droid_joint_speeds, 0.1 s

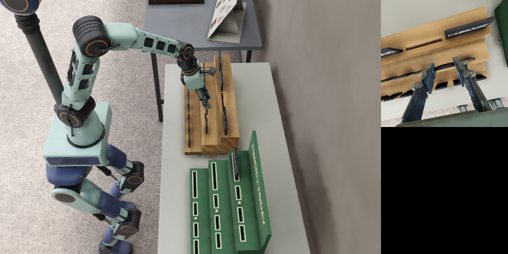R joints 18 18 44 116 -34 37 47, 508 141 198, 33 0 -94, 0 -100 0, 43. Torso joints 343. Base. Camera 447 -860 1310, 0 61 -79, 100 -1 -1

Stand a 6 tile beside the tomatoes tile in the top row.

[0.82, -0.22, 0.45, -0.23, 0.51, 0.33, -0.83, 0.74, 0.002, 0.000, 0.000, 0.00]
